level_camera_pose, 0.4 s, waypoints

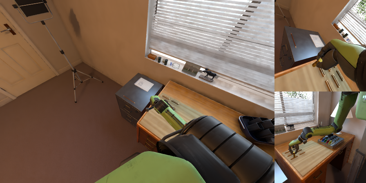R 124 694 405, 2 100 10, -6 -9 99, 7, tips 14 36 125, 24 58 126, 6 59 125, -10 42 56. Base. Head -28 52. Camera 842, 0 79 62, 100 0 0
R531673351502600510494491599007t500500500i500500500m500500500r500500500 B500500500 E500500

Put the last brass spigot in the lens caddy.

R531673351502600510494491599000t503515495i498490496m500494497 B500500489 E501500
